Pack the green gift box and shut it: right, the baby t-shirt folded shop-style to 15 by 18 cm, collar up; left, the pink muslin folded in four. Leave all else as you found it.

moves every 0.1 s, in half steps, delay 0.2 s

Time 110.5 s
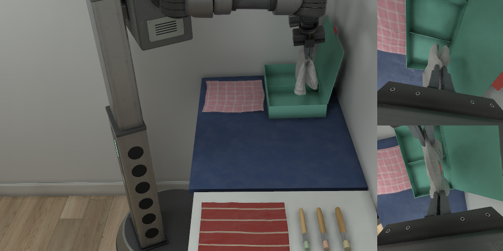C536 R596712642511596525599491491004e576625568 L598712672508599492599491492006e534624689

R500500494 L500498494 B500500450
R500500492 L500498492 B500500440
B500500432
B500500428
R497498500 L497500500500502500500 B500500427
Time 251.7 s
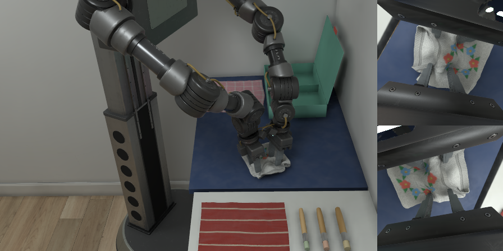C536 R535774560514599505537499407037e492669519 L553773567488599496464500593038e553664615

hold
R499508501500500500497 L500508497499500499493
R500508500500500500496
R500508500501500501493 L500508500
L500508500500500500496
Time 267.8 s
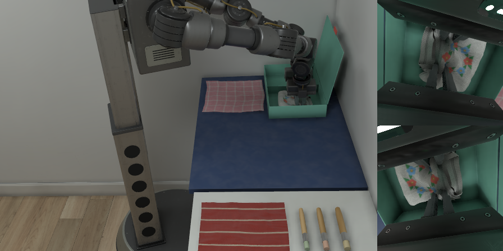C536 R591770645501599514600500494013e560669592 L592770664499599486400500506013e532674677

R500500500
R500502500
hold
R499502501
hold
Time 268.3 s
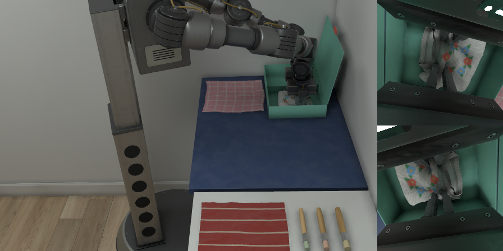C536 R591770645501599514600500494013e560670592 L592770664499599486400500506013e532674677

R500502500
hold
hold
hold
hold
R500502500
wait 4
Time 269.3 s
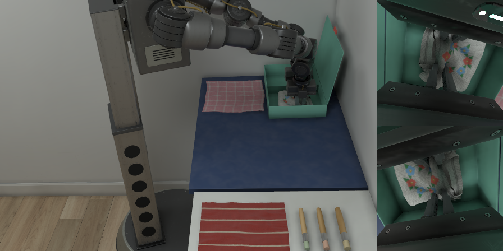C536 R591771645501599514600500494013e560670592 L592770664499599486400500506013e532674677

hold
R499502501
hold
hold
hold
hold
hold
R500502500
hold
hold
hold
hold
hold
hold
hold
R500502500
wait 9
R500502500
hold
hold
hold
R500500500500498500504 L499500501500500500504
L499498501
R501502501500500500500
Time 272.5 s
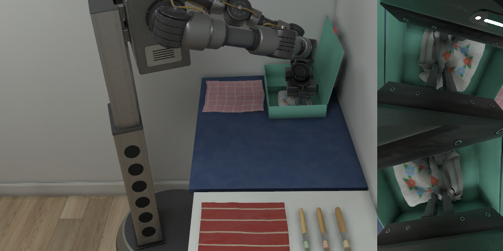C536 R591771645501599514600500494013e560670593 L592770664499599486400500506013e532674677

L501500499
hold
L499502499
hold
L500504500
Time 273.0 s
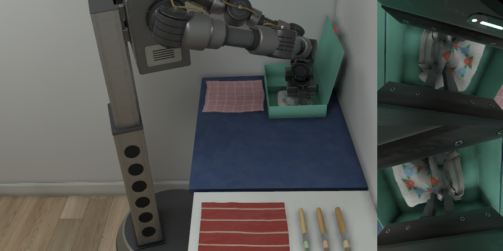C536 R591772645501599514600500494017e560671593 L592770664499599486400500506017e532674677

L500504500
hold
R500502500
L500502500
hold
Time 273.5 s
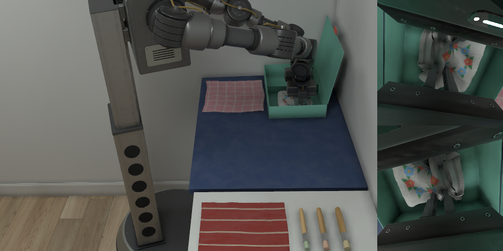C536 R591772645501599514600500494017e560671593 L592770664499599486400500506017e532674677

hold
L500502500
hold
hold
R500502500
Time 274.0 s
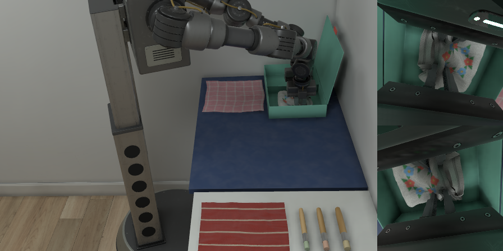C536 R591772645501599514600500494017e560671593 L592770664499599486400500506017e532675677

L500502500
hold
hold
hold
L500502500
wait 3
